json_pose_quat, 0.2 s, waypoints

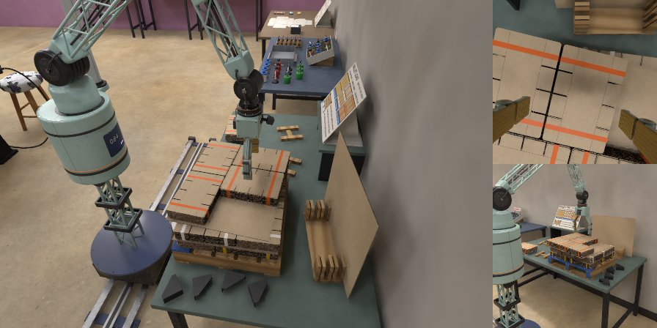R 782 -90 304, 1 0 -100, 0 -100 0, 161. Base. Camera 939 -1007 1055, -15 76 -63, 99 17 -3
{"arm": {"position": [0.782, -0.090, 0.304], "rotation": [0.002, -1.000, 0.001, -0.005], "gripper": 0.161}, "base": [0.000, 0.000, 0.000]}

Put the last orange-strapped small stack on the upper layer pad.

{"arm": {"position": [0.761, -0.023, 0.304], "rotation": [0.000, -0.994, -0.107, 0.000], "gripper": 0.162}, "base": [0.000, -0.001, 0.000]}
